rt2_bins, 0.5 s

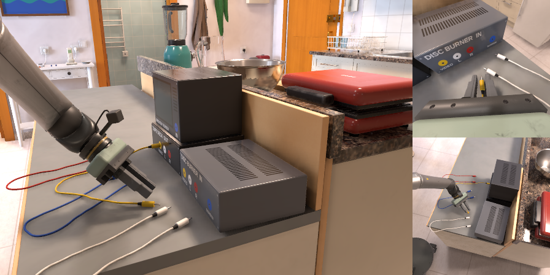R 395 -491 43, -39 -64 -66, -86 52 0, 17. Base. Camera -258 -346 370, 87 -38 -31, -41 -91 -2

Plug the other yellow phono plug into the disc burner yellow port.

0 131 132 107 127 128 129 215 128 128 128
